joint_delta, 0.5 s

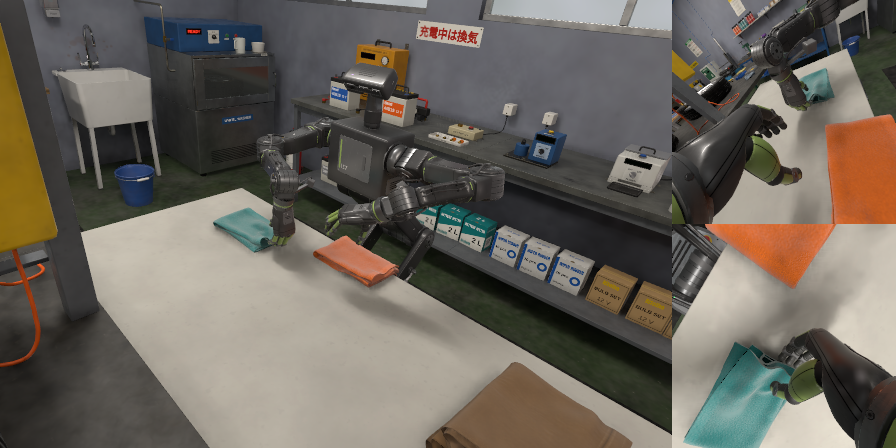R joints 89 -5 -88 61 85 -101 -23, 471 20 861, -2 -74 -67, 0 67 -74, 36, tips 15 22 125, 21 72 126, 4 73 126, -12 73 122, -28 75 110. L joints -43 106 44 97 149 -60 -56, 435 297 966, -3 -31 -95, -46 85 -26, 67, tips 15 -6 124, 21 -88 125, 4 -88 125, -13 -88 122, -27 -87 110. Torso joints 310. Base. Camera 1200 983 1549, -64 -61 -47, -72 69 8

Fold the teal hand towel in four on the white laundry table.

R532518513524544529510508t500496500i500503500m500504500r500502500l500504500 L477494532500487495510501t500500500i500501500m500500500r500501500l499496499 B500500500
